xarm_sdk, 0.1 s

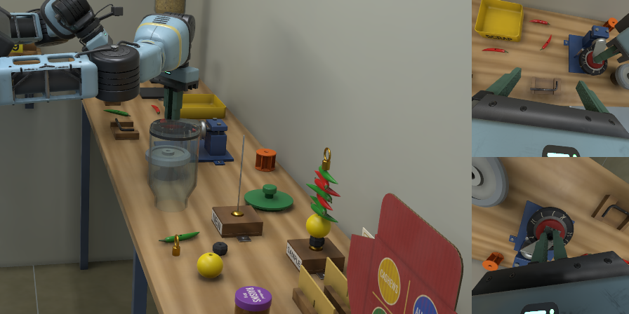R 586 5 98, 0 2 -100, -60 80 1, 12. L 493 165 156, 63 -9 -77, -14 -99 0, 110. Base. Camera 188 -1761 643, 29 90 -33, 96 -28 8
right.set_servo_cartesian([586.3, 5.0, 98.0, 179.2, 0.5, -143.2])
right.set_gripper_position(93)
left.set_servo_cartesian([493.1, 165.0, 156.2, 179.9, -39.4, -7.8])
left.set_gripper_position(850)
base.move(0.0, 0.0, 0.0)

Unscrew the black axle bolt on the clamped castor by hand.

right.set_servo_cartesian([587.0, 4.4, 98.0, 179.2, 0.5, -143.7])
right.set_gripper_position(208)
left.set_servo_cartesian([493.2, 165.1, 156.2, 179.9, -39.4, -7.8])
base.move(-0.1, 0.1, 0.0)
